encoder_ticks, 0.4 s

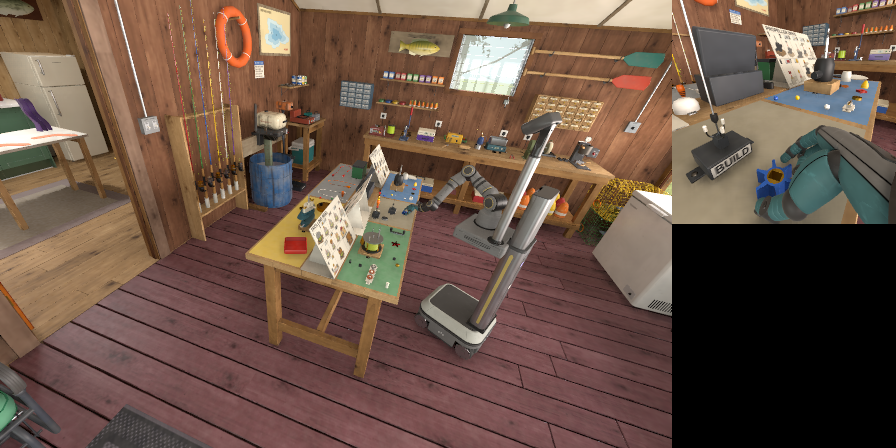R joints 24 63 42 111 25 -51 11, 574 120 18, 50 50 -71, 70 -71 0, 32, tips 13 9 105, 13 70 106, 5 37 63. Torso joints 586. Base. Camera -356 1802 998, 59 -61 -52, -68 -73 8
2318,2769,2520,3316,2336,1463,2179,32,13,9,105,13,70,106,5,37,63,586,0,0,2048

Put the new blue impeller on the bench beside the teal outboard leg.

2316,2772,2520,3313,2335,1463,2178,25,13,14,105,13,66,106,5,36,62,586,0,0,2048
